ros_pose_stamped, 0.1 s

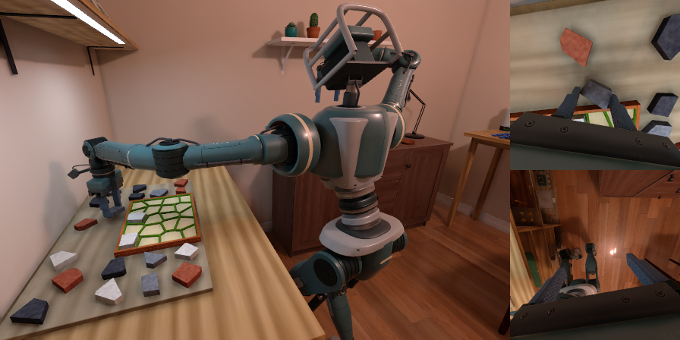R 340 -241 360, 0 0 -100, 0 -100 0, 110. L 379 687 52, 0 -1 -100, 83 -56 0, 53. Base. Camera -488 663 462, 80 -49 -36, -53 -85 -1
right_pose: {position: {x: 0.3400, y: -0.2409, z: 0.3601}, orientation: {x: -1.000, y: 0.000, z: 0.000, w: 0.000}}
right_gripper: {position: 0.1100}
left_pose: {position: {x: 0.3792, y: 0.6871, z: 0.0521}, orientation: {x: 0.884, y: 0.467, z: -0.004, w: 0.002}}
left_gripper: {position: 0.0530}
base: {forward: 0.0000, left: 0.0000, turn_left: 0.000}

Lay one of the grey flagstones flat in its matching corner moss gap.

right_pose: {position: {x: 0.3398, y: -0.2410, z: 0.3602}, orientation: {x: -1.000, y: 0.000, z: 0.000, w: 0.000}}
left_pose: {position: {x: 0.3615, y: 0.6727, z: 0.0719}, orientation: {x: 0.869, y: 0.494, z: -0.003, w: 0.002}}
left_gripper: {position: 0.0452}
base: {forward: 0.0001, left: 0.0000, turn_left: 0.000}
